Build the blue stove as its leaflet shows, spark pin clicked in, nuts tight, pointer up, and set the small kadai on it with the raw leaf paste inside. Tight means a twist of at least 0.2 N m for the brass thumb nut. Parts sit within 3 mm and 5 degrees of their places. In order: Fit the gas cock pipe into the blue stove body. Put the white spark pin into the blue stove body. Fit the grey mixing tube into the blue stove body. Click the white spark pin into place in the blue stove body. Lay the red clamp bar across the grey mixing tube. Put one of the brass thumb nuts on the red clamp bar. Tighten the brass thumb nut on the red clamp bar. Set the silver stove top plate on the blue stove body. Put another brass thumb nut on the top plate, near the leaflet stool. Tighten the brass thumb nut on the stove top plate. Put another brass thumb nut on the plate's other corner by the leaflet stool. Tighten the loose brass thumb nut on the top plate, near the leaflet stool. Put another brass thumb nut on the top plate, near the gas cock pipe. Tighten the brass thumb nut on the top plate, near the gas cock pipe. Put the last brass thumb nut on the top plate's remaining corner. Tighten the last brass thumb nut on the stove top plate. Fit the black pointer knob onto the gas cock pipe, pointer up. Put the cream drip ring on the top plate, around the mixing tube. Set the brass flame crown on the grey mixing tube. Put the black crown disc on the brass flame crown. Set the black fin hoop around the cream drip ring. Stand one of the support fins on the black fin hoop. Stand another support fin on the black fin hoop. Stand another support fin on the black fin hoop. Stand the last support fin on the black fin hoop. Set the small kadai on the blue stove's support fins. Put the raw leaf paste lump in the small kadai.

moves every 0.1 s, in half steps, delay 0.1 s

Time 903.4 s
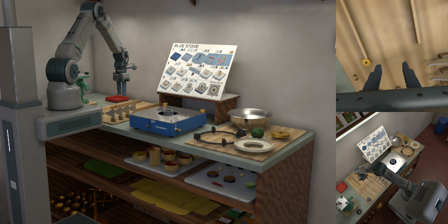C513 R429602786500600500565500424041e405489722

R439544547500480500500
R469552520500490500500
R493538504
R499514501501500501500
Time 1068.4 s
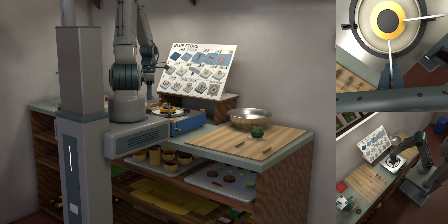C513 R477592695500600500508500400003e459465642

R499518501
R500516500
R500514500
R500514500
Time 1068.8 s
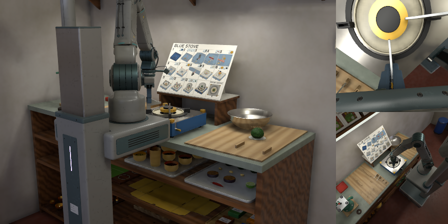C513 R476596696500600500509500400003e458466645

R500514500
R500512500
R501510499
hold
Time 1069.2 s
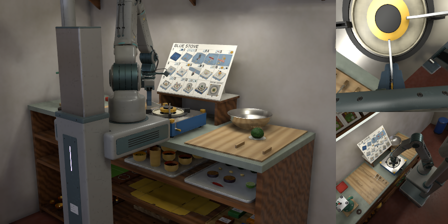C513 R476598696500600500509500400003e459468648

hold
R500500500
hold
R500500500500500500515
R500500500500500500512
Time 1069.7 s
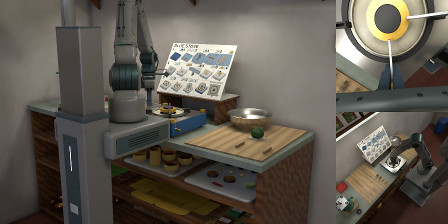C513 R477599696500600500509500400007e459468648

hold
hold
R500496500
R500470500
R499438501
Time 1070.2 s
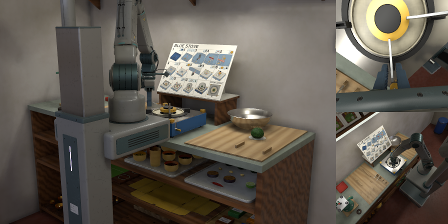C513 R477599696500600500509500400015e459468648

R495412509500504500500
R486410520500510500510
R466456550499526499500
R445510580497540497500
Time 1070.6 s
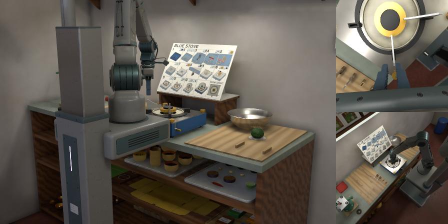C513 R475583697500600501506501400015e458463637

R433544599497548497500
R430550599500550497500
R431550595500550497500
R431552598500550497500
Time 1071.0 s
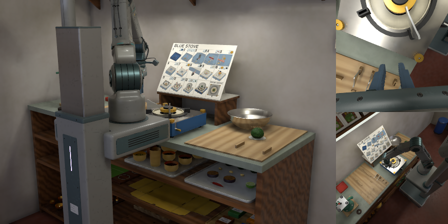C513 R463588715502600499475499403025e449471652

R429552601501550499500
R433550593501548499500
R451548569501536499500
R470544543501522499500
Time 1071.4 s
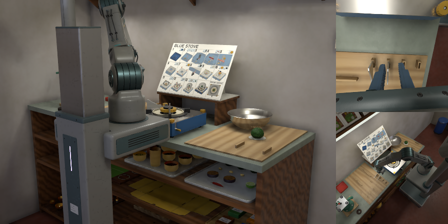C513 R448598735503600497443499418025e437486668

R488526519
hold
R500500503501500501500
hold
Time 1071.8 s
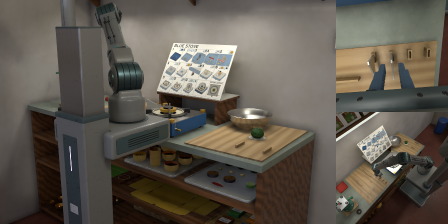C513 R444604741503600497435500424025e434493673

hold
R501512499
R500524500
R500532500
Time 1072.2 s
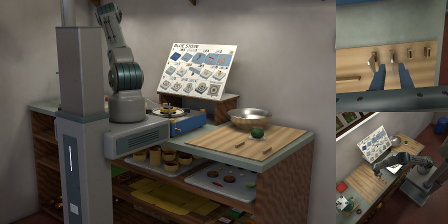C513 R444605741503600498435500424025e434493673

R500532500
R501530499
R500528500
R500524500
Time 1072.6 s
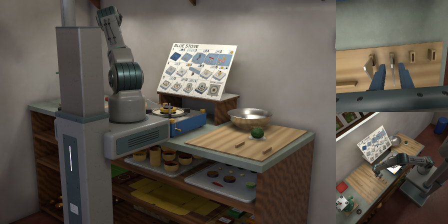C513 R444612741503600497435500424025e434497676

R500516500
R501508499
hold
hold
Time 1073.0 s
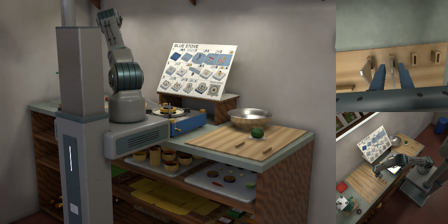C513 R444615741503600497435500424025e433499677

R500500500500500500474
hold
hold
hold
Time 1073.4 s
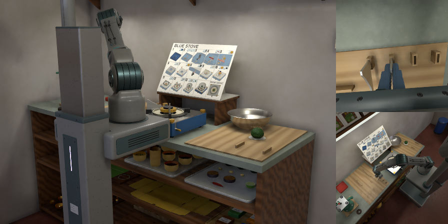C513 R444615741503600497435500424003e433499677

hold
hold
R500466500
R504434498500496500500
R524428490500470500500
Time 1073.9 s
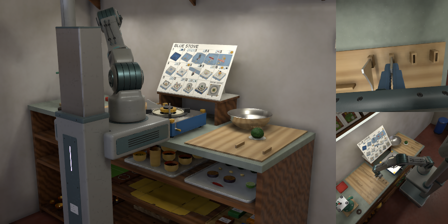C513 R444611741503600497435499424003e433498676

R546448481500442500500
R563464477499422501500
R569472474497414503500
R570476473497410503500
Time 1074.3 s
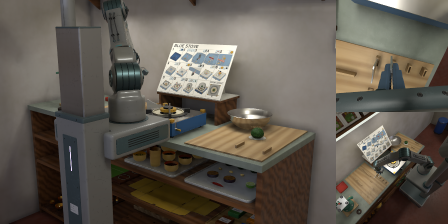C513 R454601738503600498473499404003e441488671

R569478472499410501500
R570478470500410503500
R572478472500410503500
R572478474497410503500
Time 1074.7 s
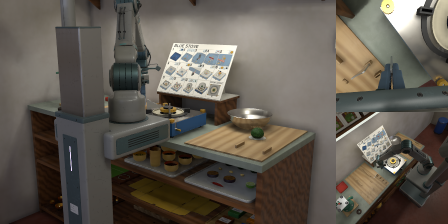C513 R469596732503600500536499407003e455481666

R570478473499410501500
R569478472499408501500
R570476470499408501500
R570478473499410501500
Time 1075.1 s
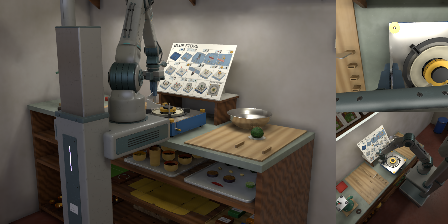C513 R483592726502600501586499448003e469477660

R567480473500414503500
R555492478499430501500
R536504485499450501500
R517508494499474501500
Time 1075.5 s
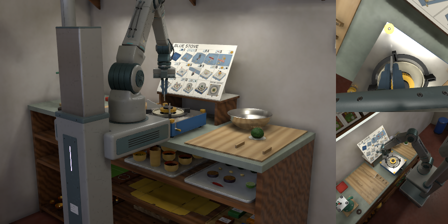C513 R496589721500600500600500501003e480475654

R507504498500490500500
hold
hold
hold
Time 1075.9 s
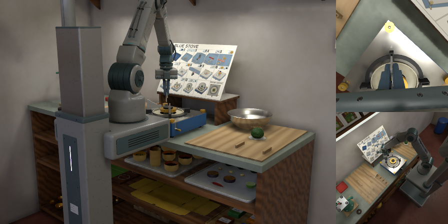C513 R497590721500600500600500509003e482475654

hold
R499510499
R500520497
R500522497
R501518499
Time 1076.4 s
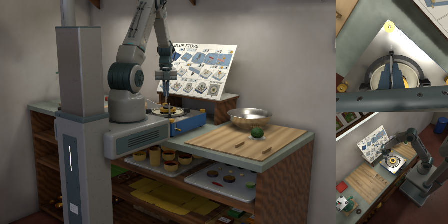C513 R497592720500600500600500509003e483476655

R500514500
R500516500
R500516500
R500514500
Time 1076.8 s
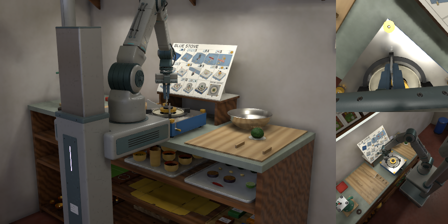C513 R498596720500600500600500509003e483477657

R500510500
R500508500
R500506500
hold
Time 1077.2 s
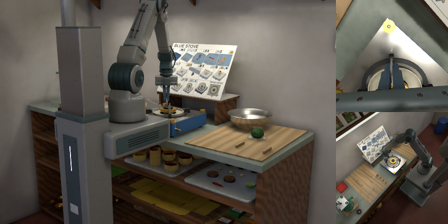C513 R498598720500600500600500509003e484478658

hold
R500500500500500500514
R500500500500500500512
hold
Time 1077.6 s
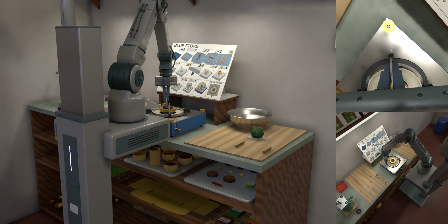C513 R498599720500600500600500509017e484479658

hold
R501494499
R500470500
R499438501
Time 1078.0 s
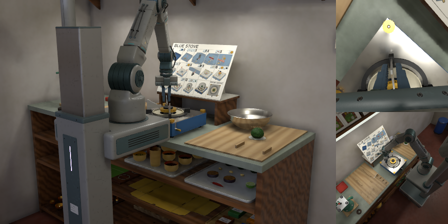C513 R498598720500600500600500509015e484478658

R493412504500498500500
R482410510500492500510
R451454534499476499500
R423508554497462500500
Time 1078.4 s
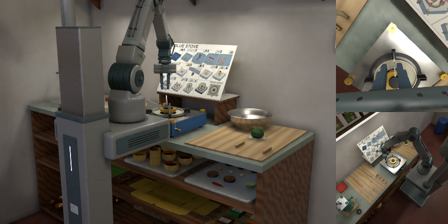C513 R495581722501600501599499513026e481473651

R405544567497454500500
R402552567497452500500
R401550566499450499500
R402552567499452499500
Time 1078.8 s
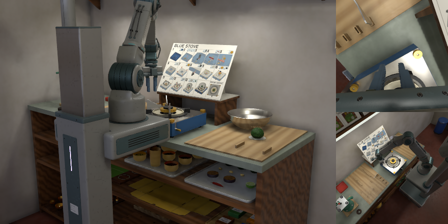C513 R476589735501600498590500544025e477479662

R402550567499452499500
R407550563499454499500
R430548547500466500500
R458542529500480500500
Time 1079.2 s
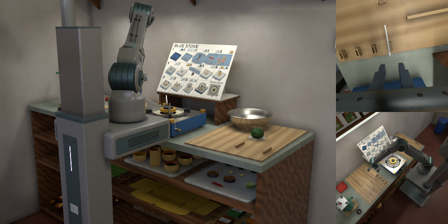C513 R456600749503600497570500571025e470492676

R483524512500490500500
hold
R501500499501500501500
hold
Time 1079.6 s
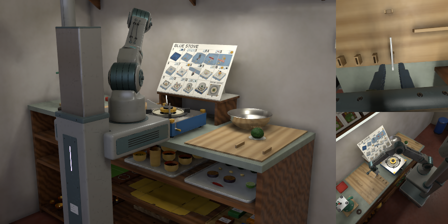C513 R452604751503600497565500576025e467498681

hold
R501514501
R503526500
R503534500
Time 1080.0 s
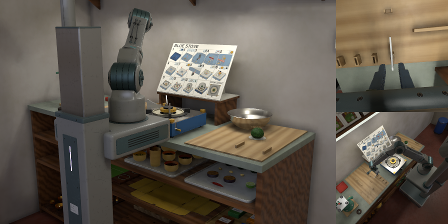C513 R453606751503600497565500576025e468498681

R501532499
R500530500
R500530500
R500524500
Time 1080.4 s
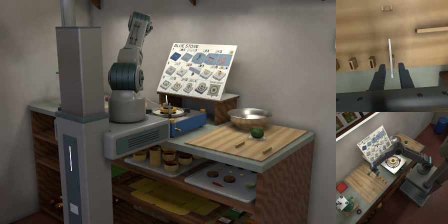C513 R453613751503600497565500576025e468502683

R500516500
R500508500
hold
hold
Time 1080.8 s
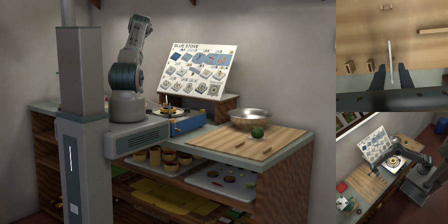C513 R453616751503600497565500576025e467504684

R501500499500500500474
hold
hold
hold
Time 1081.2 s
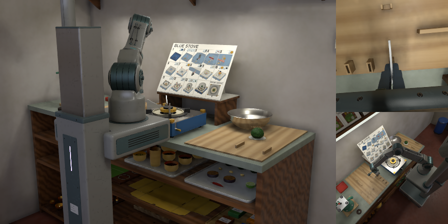C513 R453616751503600498565500576003e468504684

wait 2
R500464500
R504428498
R517396488500496500500
R535388475500488500500
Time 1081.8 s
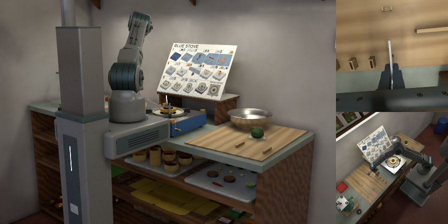C513 R453609751503600498565500576003e468500682

R558396456501480501500
R584412439500474503500
R596432429500470503500
R602446426499466501500
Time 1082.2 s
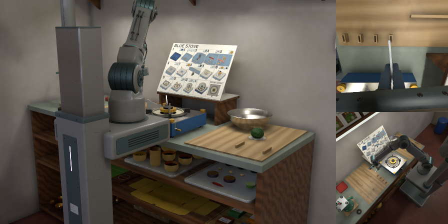C513 R464588743503600499555499583003e475485668

R606460421499464501500
R609468418499464501500
R609474418500464503500e534464424
R607478420501464501500
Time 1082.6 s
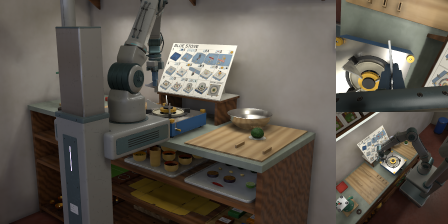C513 R486579727502600499533500594003e486474652

R609490418501464501500
R609508418500464503500
R602532423500466503500
R588550432500470500500
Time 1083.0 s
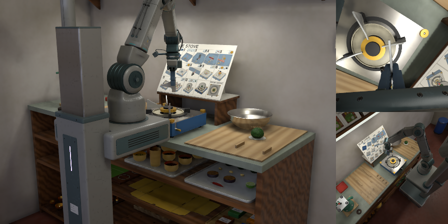C513 R509577710500600501507499600003e492470638

R558560456500480500500
R528558480500490500500
R508540494
hold
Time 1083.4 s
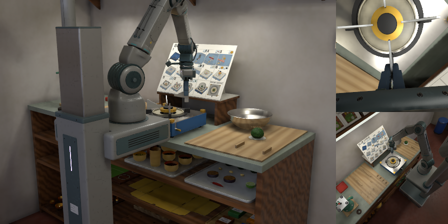C513 R522589700499600500492500600003e501473636

hold
hold
R500510500
R500518500
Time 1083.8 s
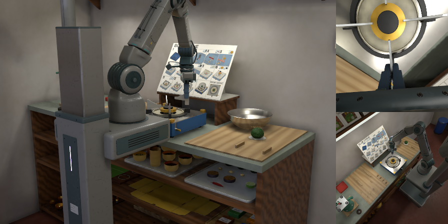C513 R522590699500600500492500600003e502473636

R500522500
R500518500
R500516500
R500516500
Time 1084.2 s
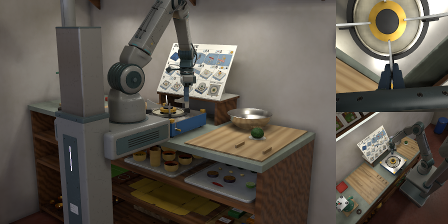C513 R522594699500600500492500600003e503475638

R500516500
R500514500
R500512500
R500510500
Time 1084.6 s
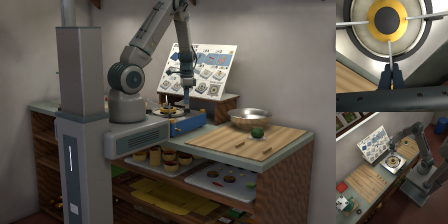C513 R522598699500600500492500600003e505477640

hold
hold
hold
R500500500501500499514
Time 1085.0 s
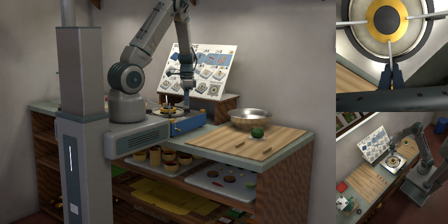C513 R522599699500600500492500600003e505477640

R500500500501500499512
R499498499500500500500
hold
R500482500
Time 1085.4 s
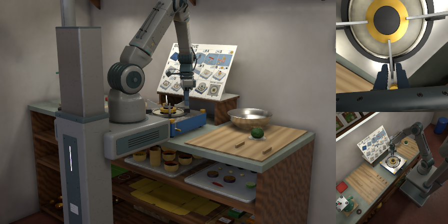C513 R522599699500600501492499600015e505477640

R500452500
R511434500503510497500
R531438496507530493500
R554462493513550490520
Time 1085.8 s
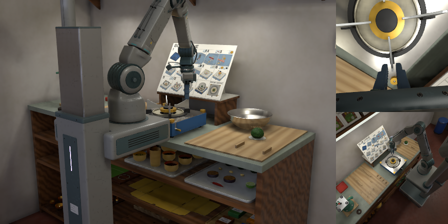C513 R524589699502600502497498600015e502473636

R569490491517568485500
R579510490518578481500
R583516488519580480500
R583514485519580480500
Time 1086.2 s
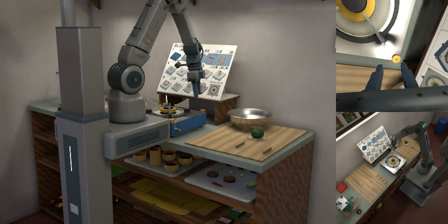C513 R538587697516598510543484589035e497470635

R585514484519580480500
R583514485519580480500
R583514485519580480500
R580518483519580480500
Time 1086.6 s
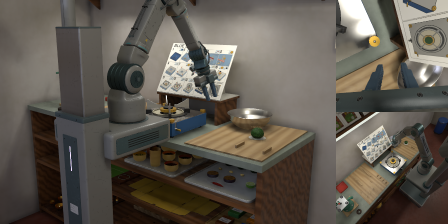C513 R556590694534593509581466548035e494472642

R579528481519576480500
R562542485515560484500
R537554491507536490500
R515548495501514496500
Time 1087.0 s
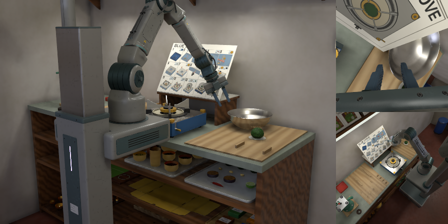C513 R570597691547588500588453501035e491480657

R504524498500504497500
R500506500
hold
hold
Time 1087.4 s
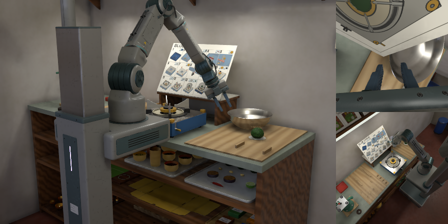C513 R571602691549587499587451498035e491485663

hold
R507518501
R514538505
R521550504
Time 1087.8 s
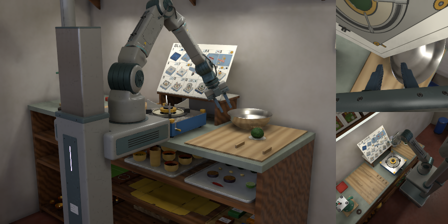C513 R571604691549587499587451499035e491486664

R524546501
R525544499
R525544499
R520534500
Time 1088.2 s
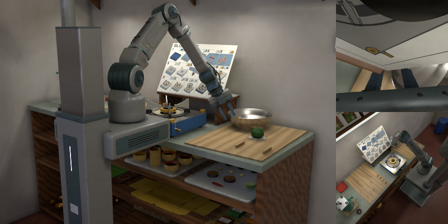C513 R576613692549587500587451498035e496494668

R518538495496502502464
R515538493
R517536488
hold
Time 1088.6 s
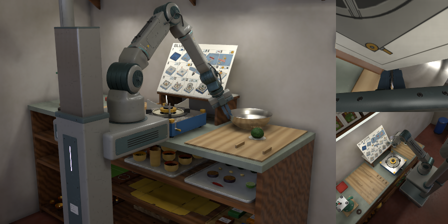C513 R576614693548588506588452499004e500494666

hold
hold
R514522486486508495533
R507508484
